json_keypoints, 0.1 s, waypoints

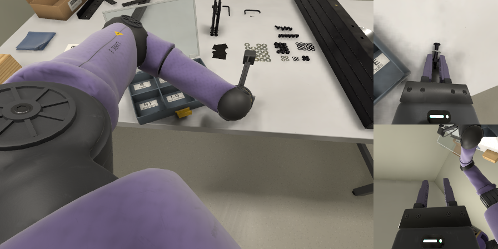R 358 -14 259, 26 95 -16, -83 13 -54, 30. L 443 214 17, 70 29 -65, 38 -93 0, 13. Camera 109 54 405, 34 41 -85, 76 -65 0
{"right": {"points": [326.9, -127.9, 278.7, 378.7, -17.0, 273.0, 337.3, -10.3, 245.8]}, "left": {"points": [359.0, 179.5, 95.0, 449.3, 198.5, 16.5, 436.7, 229.4, 16.6]}}

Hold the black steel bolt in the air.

{"right": {"points": [339.3, -111.4, 276.2, 386.2, 1.6, 268.5, 346.3, 5.0, 238.5]}, "left": {"points": [354.4, 193.0, 122.3, 445.0, 203.0, 43.6, 440.6, 222.6, 43.7]}}
